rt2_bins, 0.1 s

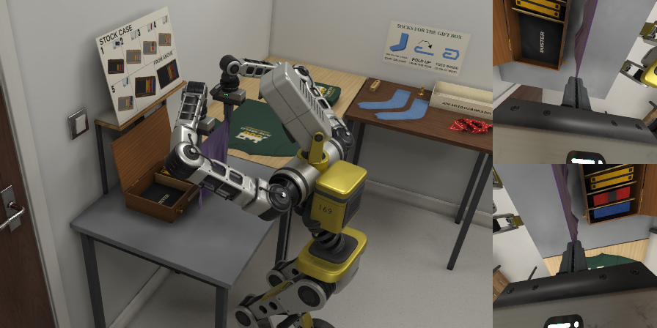R 436 -85 294, 0 0 -100, 98 18 0, 2. L 393 154 294, 0 -1 -100, -98 -17 0, 2. Base. Camera -529 1288 1199, 45 -71 -55, -82 -57 6

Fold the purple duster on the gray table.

0 128 128 128 128 128 128 255 128 128 128 128 128 128 242 128 128 128
